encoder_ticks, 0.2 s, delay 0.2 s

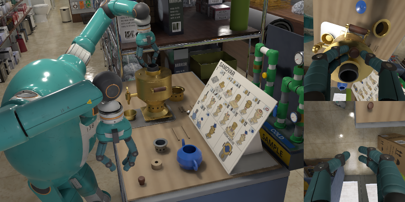R joints 95 102 -66 114 112 -99 16, 359 -384 213, 0 0 -100, 93 36 0, 18, tips 0 -18 146, 12 17 147, -12 17 147. L joints 146 91 -110 120 -60 90 85, 351 282 259, 7 3 -100, 83 56 7, 25, tips 0 21 146, 12 -20 146, -12 -21 147. Torso joints 477. Base. Camera 564 -986 727, -15 87 -46, 99 13 -7
3134,3204,1295,3340,3324,923,2226,18,0,-18,146,12,17,147,-12,17,147,3704,3081,793,3413,1366,3076,3019,25,0,21,146,12,-20,146,-12,-21,147,477,0,0,2048

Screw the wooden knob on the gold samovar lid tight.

3134,3204,1295,3340,3324,923,2226,18,0,-18,146,12,17,147,-12,17,147,3705,3079,794,3411,1366,3079,3041,14,0,15,146,12,-16,147,-12,-15,147,477,0,0,2048
